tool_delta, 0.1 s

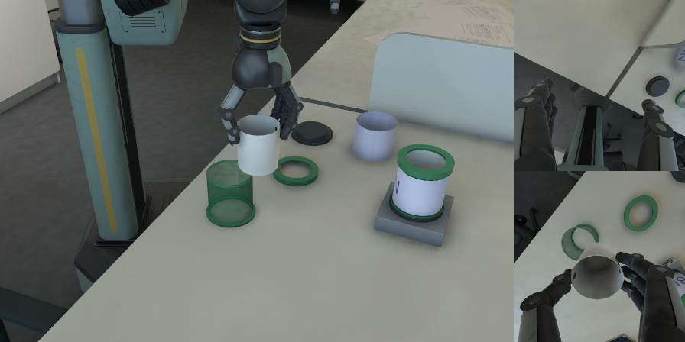R 4 447 773, -1 100 0, 89 1 45, 66, tips 0 -45 145, 23 33 146, 0 38 147, -23 33 146. L 177 388 1299, 0 100 0, 0 0 -100, 126, tips 0 76 145, 23 -74 147, 0 -74 147, -23 -74 147. Camera 622, 0 57 82, 100 0 0

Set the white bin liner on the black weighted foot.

R532540503499501500485t500504500i500499500m500494499r500499500 L500501500500500500500
